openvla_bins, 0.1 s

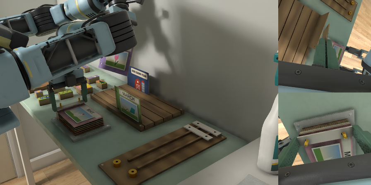R -243 37 1054, 4 91 40, 81 -26 52, 103. L -47 -163 1009, 16 96 -21, -67 -5 -74, 1. Base. Camera 1278, -5 -92 -39

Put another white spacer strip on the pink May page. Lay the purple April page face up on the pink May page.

128 129 128 128 128 128 227 128 128 128 128 128 128 5 128 128 128
